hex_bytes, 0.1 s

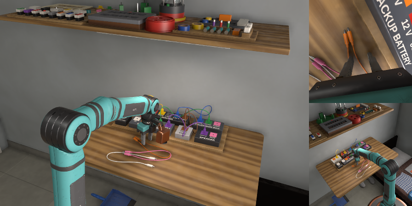R -37 847 1140, -5 100 5, 66 0 75, 42. Base. Camera 864, 0 48 88, 100 -1 0

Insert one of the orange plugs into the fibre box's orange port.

8447C57FD8008008009D1800800800
